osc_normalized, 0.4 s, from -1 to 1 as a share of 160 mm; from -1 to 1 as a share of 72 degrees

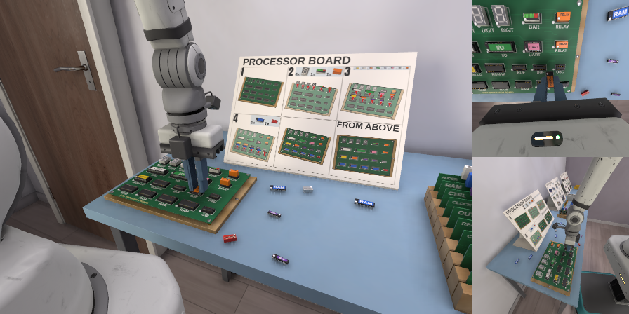R 393 -48 58, 0 -1 -100, -18 -98 1, 12. Base. Camera -12 -221 324, 88 20 -44, 19 -98 -6

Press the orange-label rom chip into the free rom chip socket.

[0.130, 0.292, 0.002, 0.000, 0.003, 0.502, 0.88, 0.000, 0.000, 0.000]
